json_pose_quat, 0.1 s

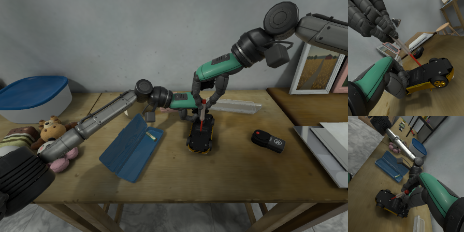R 555 -44 167, 0 5 -100, 17 98 5, 0, tips 13 39 123, 23 56 125, 6 51 125, -10 43 56, -22 41 51. L 613 -48 50, 7 -48 -87, -8 87 -49, 0, tips 21 -44 80, 17 -51 125, 6 -43 74, -10 -40 66, -23 -39 60. Base. Head 5 25. Camera 220 8 420, 74 7 -66, 8 -100 -2
{"right": {"position": [0.555, -0.044, 0.167], "rotation": [0.003, -0.085, -0.996, -0.027], "gripper": 0.000, "thumb": [0.013, 0.039, 0.123], "index": [0.023, 0.056, 0.125], "middle": [0.006, 0.051, 0.125], "ring": [-0.010, 0.043, 0.056], "little": [-0.022, 0.041, 0.051]}, "left": {"position": [0.613, -0.048, 0.050], "rotation": [0.024, -0.049, 0.967, -0.251], "gripper": 0.000, "thumb": [0.021, -0.044, 0.080], "index": [0.017, -0.051, 0.125], "middle": [0.006, -0.043, 0.074], "ring": [-0.010, -0.040, 0.066], "little": [-0.023, -0.039, 0.060]}, "base": [0.000, 0.000, 0.000], "head": [0.081, 0.429]}

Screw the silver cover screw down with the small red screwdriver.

{"right": {"position": [0.559, -0.045, 0.166], "rotation": [0.004, -0.085, -0.996, -0.027], "thumb": [0.012, 0.047, 0.120], "index": [0.021, 0.044, 0.121], "little": [-0.021, 0.041, 0.052]}, "left": {"position": [0.613, -0.048, 0.041], "rotation": [0.022, -0.049, 0.968, -0.246], "index": [0.016, -0.051, 0.125], "middle": [0.006, -0.044, 0.075], "ring": [-0.010, -0.040, 0.067], "little": [-0.022, -0.038, 0.060]}, "head": [0.078, 0.429]}
